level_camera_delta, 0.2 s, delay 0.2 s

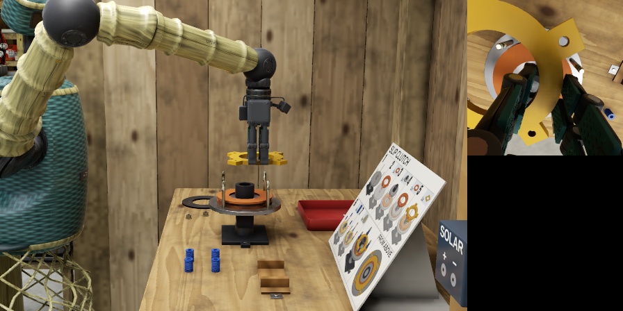R 65 293 1514, 0 100 -2, 2 -2 -100, 30. Base. Camera 512, 0 19 98, 100 -1 0

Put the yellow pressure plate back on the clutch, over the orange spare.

R470517454502500500470 B500500500
